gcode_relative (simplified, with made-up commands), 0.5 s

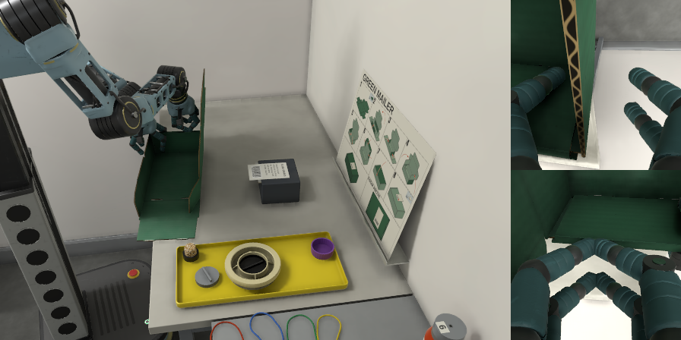R 414 86 880, 23 32 -92, -93 35 -11, 0, tips 19 -6 129, 19 4 128, -19 5 129, -19 -5 130. L 294 124 808, 21 20 -96, -93 33 -13, 54, tips 19 36 131, 19 -34 131, -19 -39 130, -19 36 131. Base. Camera 106 -1173 1615, 32 74 -59, 91 -41 -1

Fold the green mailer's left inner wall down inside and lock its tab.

T1 G91 G1 X0.0 Y-0.1 Z-0.9
T1 M100 (thumb) -0.1 3.6 -2.4
T1 M100 (index) 0.0 -3.4 -3.8
T1 M100 (middle) 0.0 -3.9 -4.5
T1 M100 (ring) 0.0 3.8 -4.2
T2 G91 G1 X-0.5 Y-1.0 Z-1.1 A-2.6 B1.0 C-0.1 S54.0
T2 M100 (index) 0.0 -2.1 0.5
T2 M100 (middle) 0.0 2.5 0.8
